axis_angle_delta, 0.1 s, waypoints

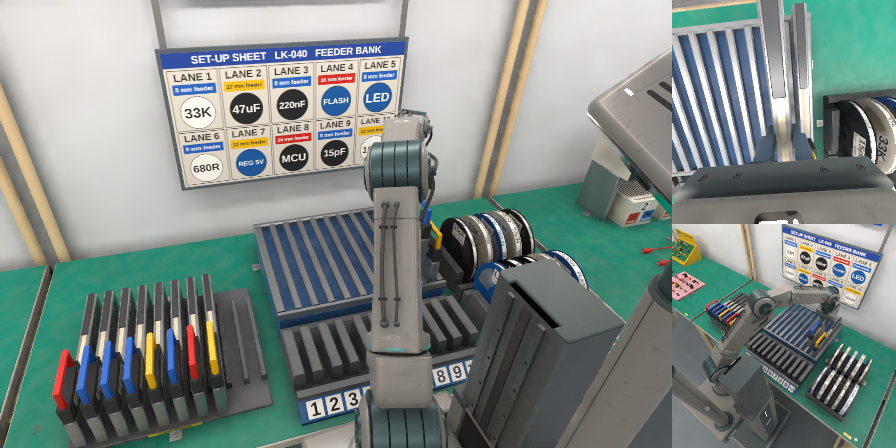R -224 -566 188, -1 -7 -100, -100 6 0, 22. Base. Camera 283 298 827, -30 -76 -58, -94 35 3

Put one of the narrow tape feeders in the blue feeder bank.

position: 0.0 0.1 0.4; rotation: 0.78 -0.05 0.63 0.3; gripper: 0.0
base: 0.0 0.0 0.0
